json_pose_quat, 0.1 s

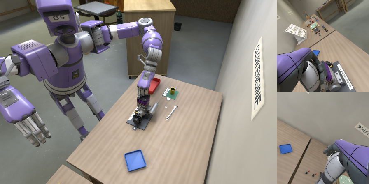R 447 -381 385, 0 0 -100, 100 0 0, 96, tips 15 -12 123, 21 106 124, 4 106 125, -13 107 122. L 474 123 157, -1 1 -100, -24 97 1, 0, tips 18 -36 105, 19 -56 107, 7 -43 68, -10 -41 60. Base. Camera 876 -425 796, -46 58 -68, 79 61 -1
{"right": {"position": [0.447, -0.381, 0.385], "rotation": [0.000, 0.707, 0.707, 0.001], "gripper": 0.096, "thumb": [0.015, -0.012, 0.123], "index": [0.021, 0.106, 0.124], "middle": [0.004, 0.106, 0.125], "ring": [-0.013, 0.107, 0.122]}, "left": {"position": [0.474, 0.123, 0.157], "rotation": [0.002, 0.120, -0.993, -0.007], "gripper": 0.000, "thumb": [0.018, -0.036, 0.105], "index": [0.019, -0.056, 0.107], "middle": [0.007, -0.043, 0.068], "ring": [-0.010, -0.041, 0.060]}, "base": [0.000, 0.000, 0.000]}

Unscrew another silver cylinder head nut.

{"right": {"rotation": [0.001, 0.707, 0.707, 0.000]}, "left": {"position": [0.474, 0.124, 0.157], "rotation": [0.001, 0.300, -0.954, -0.003], "thumb": [0.018, -0.042, 0.102], "index": [0.020, -0.050, 0.104], "middle": [0.007, -0.043, 0.066], "ring": [-0.010, -0.041, 0.058]}}
